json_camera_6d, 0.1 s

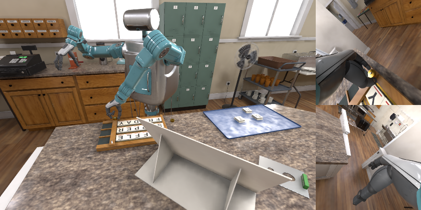R -577 -251 942, 0 88 48, -57 39 -72, 96, tips 15 -12 123, 21 106 124, 4 106 125. L -263 74 885, 1 88 48, 99 6 -11, 18, tips 16 -24 124, 15 -70 125, 7 -43 74. Base. Camera 542, -1 -88 -48
{"right": {"position": [-0.577, -0.251, 0.942], "rotation": [0.819, 0.270, -0.506, -0.574, 0.392, -0.719], "gripper": 0.096, "thumb": [0.015, -0.012, 0.123], "index": [0.021, 0.106, 0.124], "middle": [0.004, 0.106, 0.125]}, "left": {"position": [-0.263, 0.074, 0.885], "rotation": [0.128, -0.473, 0.872, 0.992, 0.056, -0.115], "gripper": 0.018, "thumb": [0.016, -0.024, 0.124], "index": [0.015, -0.070, 0.125], "middle": [0.007, -0.043, 0.074]}, "base": [0.000, 0.000, 0.000]}

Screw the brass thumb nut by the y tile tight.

{"right": {"position": [-0.577, -0.251, 0.942], "rotation": [0.819, 0.270, -0.506, -0.574, 0.392, -0.719], "gripper": 0.096, "thumb": [0.015, -0.012, 0.123], "index": [0.021, 0.106, 0.124], "middle": [0.004, 0.106, 0.125]}, "left": {"position": [-0.263, 0.074, 0.885], "rotation": [0.006, -0.477, 0.879, 1.000, -0.002, -0.008], "gripper": 0.018, "thumb": [0.016, -0.023, 0.124], "index": [0.015, -0.070, 0.125], "middle": [0.006, -0.044, 0.073]}, "base": [0.000, 0.000, 0.000]}
